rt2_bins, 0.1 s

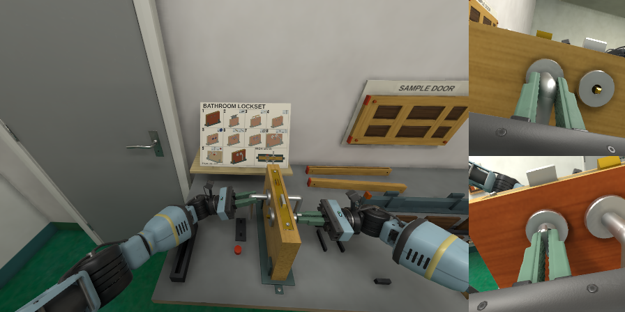R 455 -186 991, 1 100 -1, 100 -1 0, 7. L 534 -49 988, 0 -95 32, -100 0 0, 19. Base. Head 2 35. Camera 139 3 1430, 82 3 -57, 3 -100 0

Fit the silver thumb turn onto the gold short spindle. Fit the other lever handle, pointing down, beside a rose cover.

0 128 127 128 128 128 128 254 128 129 127 129 128 128 170 128 128 128 128 128
